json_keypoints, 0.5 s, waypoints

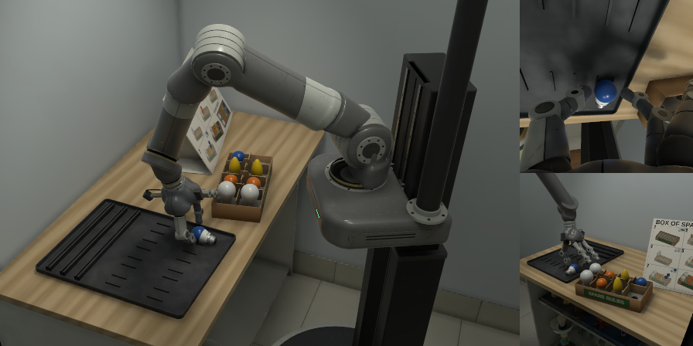R 447 -176 52, -27 -12 -96, -31 -93 21, 51, tips 0 -38 176, 30 125 156, 0 36 178, -30 124 158. Base. Camera 455 1196 1160, -11 -82 -56, -99 12 3
{"arm": {"points": [478.9, -160.9, 166.3, 458.2, -143.1, 44.3, 436.0, -208.4, 58.9], "thumb": [0.0, -38.0, 175.7], "index": [30.3, 125.1, 156.4], "middle": [0.0, 35.8, 178.1], "ring": [-30.3, 123.6, 158.1]}, "base": [0.0, 0.0, 0.000]}

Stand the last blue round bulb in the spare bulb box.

{"arm": {"points": [476.3, -161.8, 157.3, 455.3, -146.2, 35.6, 434.6, -207.4, 49.3], "thumb": [0.0, -34.0, 175.7], "index": [30.3, 125.2, 156.3], "middle": [0.0, 31.8, 178.1], "ring": [-30.3, 124.5, 157.1]}, "base": [0.0, -0.1, 0.000]}
